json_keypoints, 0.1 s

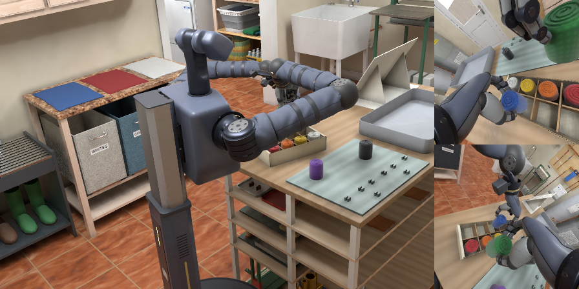R 441 92 253, 1 0 -100, 76 65 0, 46, tips 15 15 124, 24 76 125, 6 76 125, -10 42 56, -22 42 51. L 550 194 157, 0 0 -100, -65 76 0, 46, tips 15 -15 124, 24 -76 125, 7 -76 125, -10 -43 56, -22 -41 51. Base. Camera -542 -1297 973, 39 80 -45, 87 -48 -9
{"right": {"points": [439.7, 91.8, 373.1, 415.4, 70.1, 253.0, 465.8, 113.0, 253.3], "thumb": [15.4, 14.9, 124.3], "index": [23.7, 76.2, 125.4], "middle": [6.2, 76.0, 125.1], "ring": [-10.4, 42.4, 56.1], "little": [-22.1, 42.1, 50.9]}, "left": {"points": [550.4, 194.8, 277.1, 528.6, 219.4, 157.0, 571.8, 169.1, 157.2], "thumb": [14.8, -15.0, 124.4], "index": [24.2, -76.4, 125.4], "middle": [6.5, -76.2, 125.3], "ring": [-10.0, -43.4, 55.6], "little": [-21.8, -41.4, 50.6]}, "base": [0.0, 0.0, 0.000]}

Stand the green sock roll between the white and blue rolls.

{"right": {"points": [437.1, 97.9, 375.0, 417.2, 80.9, 255.1, 456.3, 114.7, 254.9], "thumb": [16.0, 29.0, 122.7], "index": [22.8, 68.8, 124.3], "middle": [6.1, 68.4, 123.1], "ring": [-10.6, 42.6, 56.0], "little": [-21.7, 42.1, 50.7]}, "left": {"points": [551.0, 193.3, 277.4, 533.7, 212.7, 157.4, 567.5, 173.4, 157.4], "thumb": [15.4, -30.2, 122.3], "index": [22.5, -68.4, 124.4], "middle": [6.3, -69.0, 124.0], "ring": [-10.1, -43.7, 55.4], "little": [-21.4, -41.4, 50.6]}}
